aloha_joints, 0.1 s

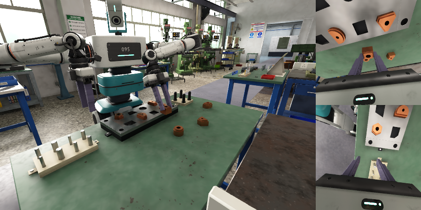R joints 85 73 -74 136 98 -99 -37, 310 -276 954, 0 1 -100, 99 17 0, 64. L joints 100 20 -104 118 -115 83 105, 452 41 915, 47 2 -88, -5 100 0, 40. Torso joints 341. Base. Camera 966 -387 1184, -75 55 -36, 60 80 -2
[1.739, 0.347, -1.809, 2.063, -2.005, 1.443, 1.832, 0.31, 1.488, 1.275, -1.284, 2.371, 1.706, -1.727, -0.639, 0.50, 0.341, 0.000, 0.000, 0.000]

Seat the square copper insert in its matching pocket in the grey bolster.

[1.725, 0.244, -1.776, 2.161, -1.969, 1.581, 2.078, 0.23, 1.486, 1.276, -1.285, 2.373, 1.703, -1.725, -0.638, 0.50, 0.341, 0.000, 0.000, 0.000]
